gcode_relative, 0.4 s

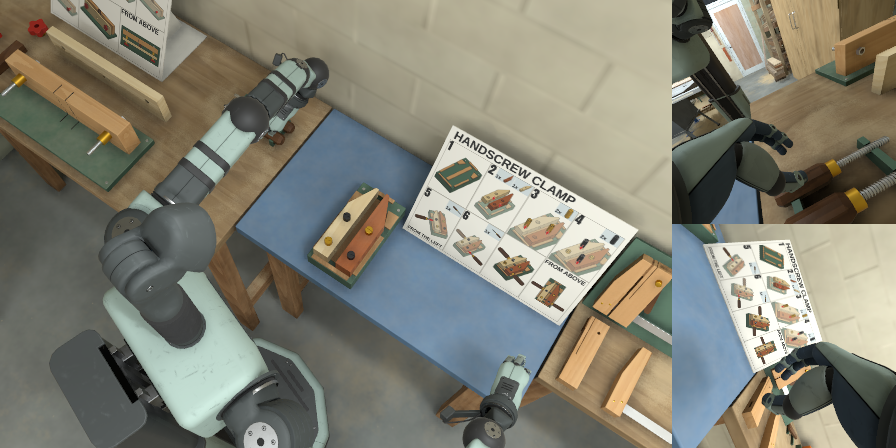R 502 -383 998, 47 -10 -88, 79 50 36, 29, tips 12 19 104, 20 60 105, 5 61 105, -8 34 55. L 468 435 926, -17 42 -89, 93 38 1, 34, tips 13 -16 105, 20 -62 106, 5 -63 106, -8 -33 55. Base. Camera 96 -344 2215, 25 32 -91, 80 -61 0

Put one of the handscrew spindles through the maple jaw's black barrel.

T1 G91 G1 X0.0 Y0.0 Z0.0 A0.0 B0.0 C0.0 S29.5
T2 G91 G1 X-0.1 Y19.8 Z-6.1 A2.0 B1.5 C-5.2 S33.6
